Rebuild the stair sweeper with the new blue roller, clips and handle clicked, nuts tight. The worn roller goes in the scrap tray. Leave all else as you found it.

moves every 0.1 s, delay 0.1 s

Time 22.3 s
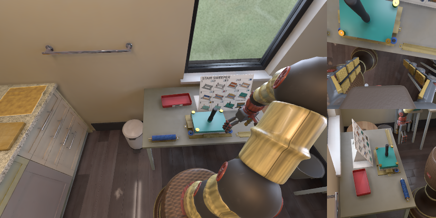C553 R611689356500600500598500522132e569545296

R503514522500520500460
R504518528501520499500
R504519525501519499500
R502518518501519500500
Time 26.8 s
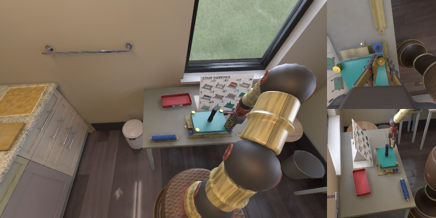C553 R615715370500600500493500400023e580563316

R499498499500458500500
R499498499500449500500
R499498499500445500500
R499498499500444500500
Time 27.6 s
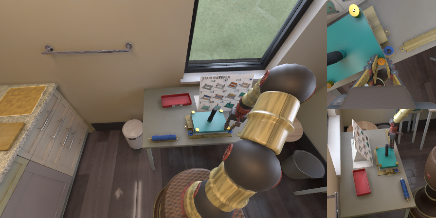C553 R615715370500600500599500485023e580563316

R498498499500444500500
R498498499500444500500
R499498499500444500500
R499498498500445500500
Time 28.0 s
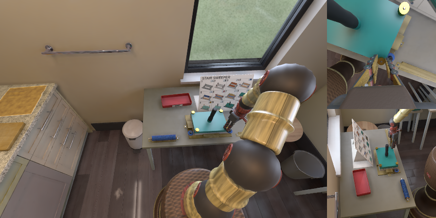C553 R615715371500600500577500564023e579563316

R499498498500445500500
R499498498500444500500
R499498498500444500500
R499498498500445500510
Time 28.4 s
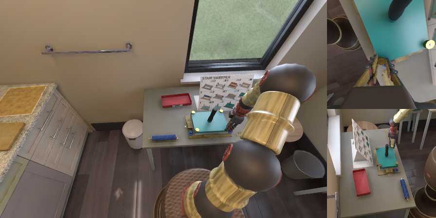C553 R615715370500600500505500600023e580563316

R499498498500445500500
R499498499500448500500
R500498499500467500500
R500498499500492500500
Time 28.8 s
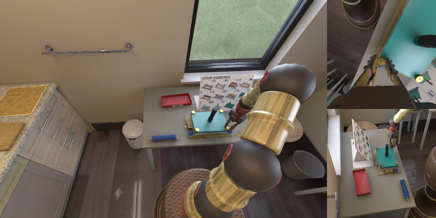C553 R615715370500600500434500575023e580563316

R500498499500521500500
R500498499500544500500
R500498499500554500500
R499498499500555500500
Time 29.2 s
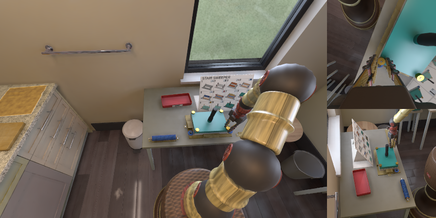C553 R615715370500600500468500595033e580563316

R499498499501555500500
R499499499500556499500
R499499498500556500500
R499498499500555500500
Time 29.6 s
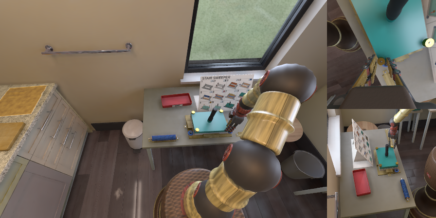C553 R615715370500600500549500587033e580563316

R500498499500555500500
R500498499500555500500
R499498499500555500500
R499498499500555500500
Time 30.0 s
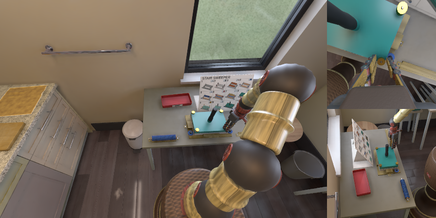C553 R615715370500600500597500524033e580563316

R499498499501556500500
R500498498501556500500
R500498498500555500500
R499498499500555500500
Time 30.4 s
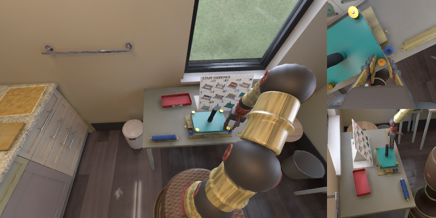C553 R615715370500600500583500444033e580563316

R499498500500555500500
R499498499500555500500
R499498499500556500500
R499499498500556500500
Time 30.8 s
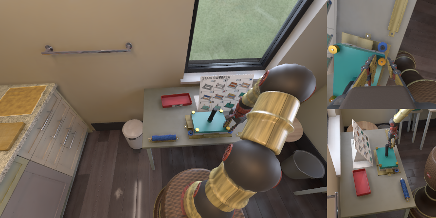C553 R615715370500600500515500401033e579563316

R500499499501555500500
R500498499501555500500
R499497499500555500500
R499498499500555500500
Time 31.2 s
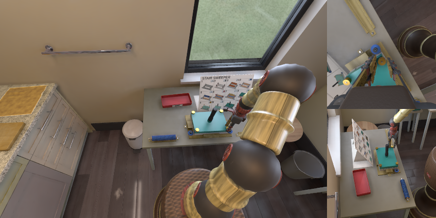C553 R615715370500600500437500422033e580563316

R499499499500555500500
R499499499500556500487
R500498499500556500500
R500498499501551500500
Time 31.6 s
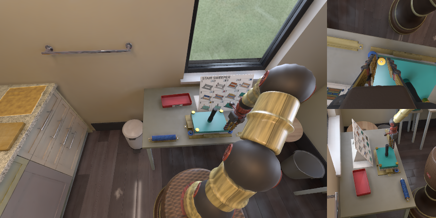C553 R615715370500600499400500494033e580563316

R499498499501532499500
R499498498500512499500
hold
R499498499500500500494
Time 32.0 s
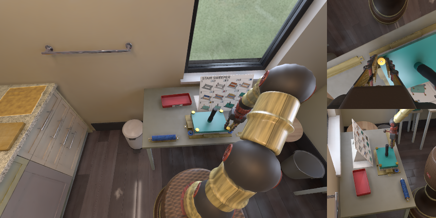C553 R615715370500600500405500533024e579563316

hold
hold
R499498499500476500500
R499498499500453500500
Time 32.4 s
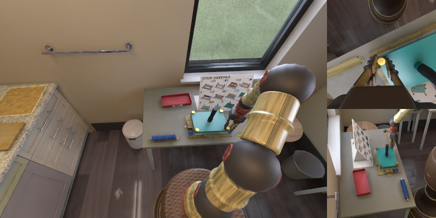C553 R615715370500600500404500529023e579563316

R500498499500445500500
R500498499500445500500
R500498499500445500500
R500498499500445500500
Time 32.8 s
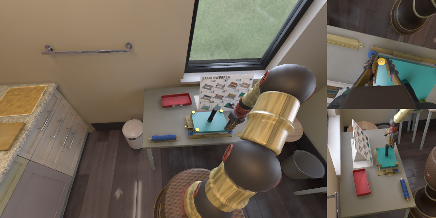C553 R615715370500600500413500450023e580563316

R500498499500445500500
R500498499500444500500
R500498499500444500500
R500498499500445499500
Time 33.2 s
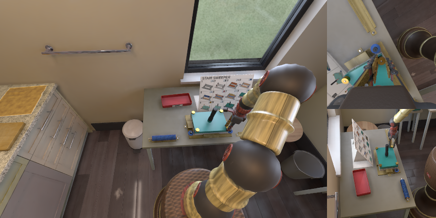C553 R615715370500600500478500402023e580563316

R500498499500445499500
R499498499500444500500
R499498499500444500500
R499498499500445500500
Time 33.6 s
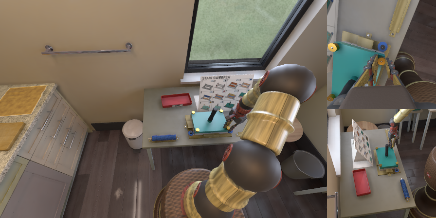C553 R615715370500600500557500418023e580563316

R499498499500445499500
R499498499500445499500
R499498499500444500500
R499498499500444500500
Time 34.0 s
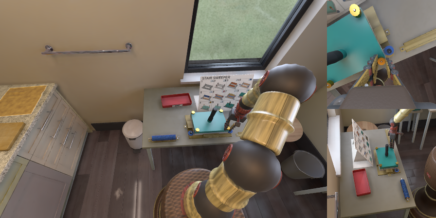C553 R615715370500600500599500486023e579563316

R498498499500445500500
R498498499500445499500
R498498499500445499500
R499498499500444500500
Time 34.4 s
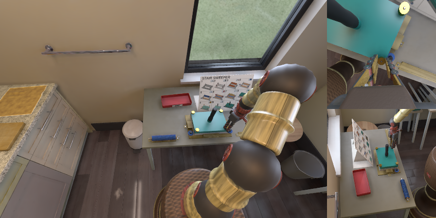C553 R615715370500600500577500564023e579563316

R499498499500444500500
R499498499500445500500
R498498499500445500500
R498498498500445500510
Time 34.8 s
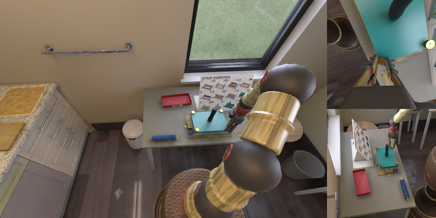C553 R615715371500600500505500600023e579563315

R498498498500444500500
R498498498500448500500
R499498498500468500500
R500498499500492500500
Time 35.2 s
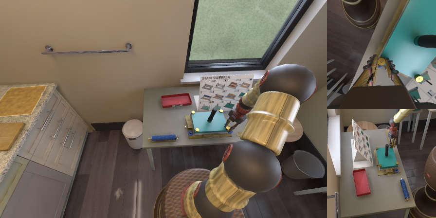C553 R615715370500600500434500575031e579563315

R500498499500521500500
R500498499500544500500
R499498499500554500500
R499498499500555500500
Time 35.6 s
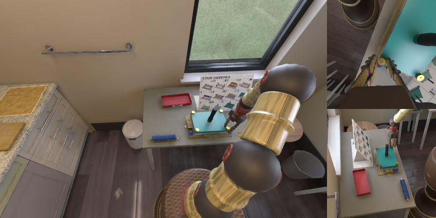C553 R615715370500600500468500595033e580563315

R499498499500555499500
R500498499500556499500
R500498499501556500500
R500499499501555500500
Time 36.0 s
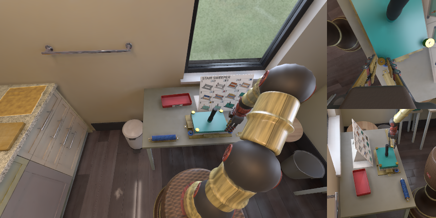C553 R615715370500600500548500587033e579563315

R499499498500555500500
R499498499500555500500
R499498499500555500500
R499498499500556500500
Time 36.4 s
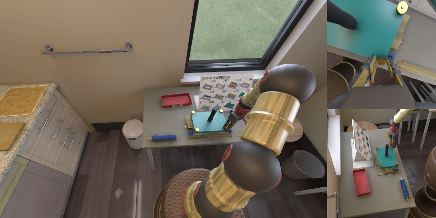C553 R615715370500600500597500524033e579563315

R499498499500556500500
R500498499501555500500
R500498498501555500500
R499498498500555500500
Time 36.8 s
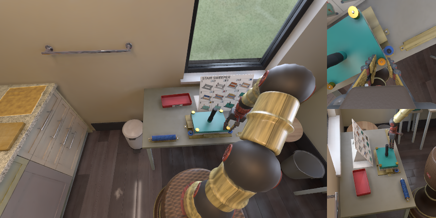C553 R615715370500600500583500444033e579563315

R499498499500555500500
R499498499500556500500
R500498499501556500500
R500498499501555500500
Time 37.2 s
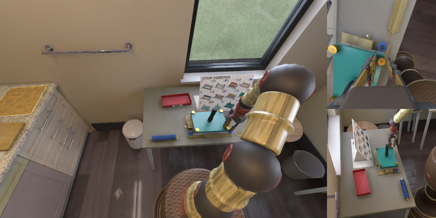C553 R615715370500600499515499401033e579563315

R499498499500555500500
R499499499500555500500
R499499499501555500500
R499498499501555500500
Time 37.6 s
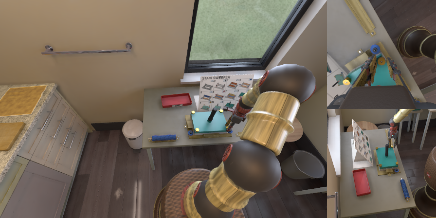C553 R615715370500600500438500422033e579563315

R499498498500556500500
R499498499500556500486
R500498499500555500500
R500498499500551500500
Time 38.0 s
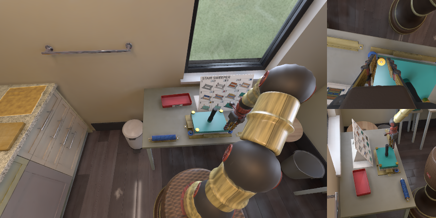C553 R615715370500600500400500494033e579563315

R499498499500532500500
R499498499501512500500
hold
hold
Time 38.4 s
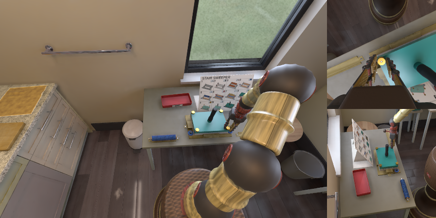C553 R615715370500600500405499533024e579563315

hold
R499498499500500500494
hold
hold
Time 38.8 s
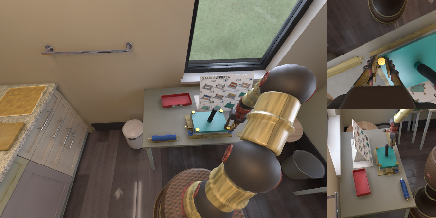C553 R615715370500600500405499533023e579563315

R499498498500477499500
R499498498500454499500
R499498498499445500500
R500498499499444500500
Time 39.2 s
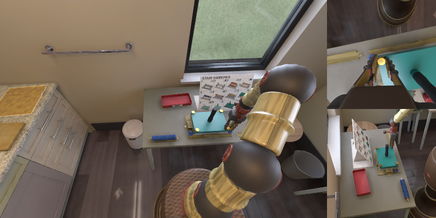C553 R615715370500600500401500490023e579563315

R500498499500444500500
R500498499500445500500
R500498499500445500500
R500498499500445500500
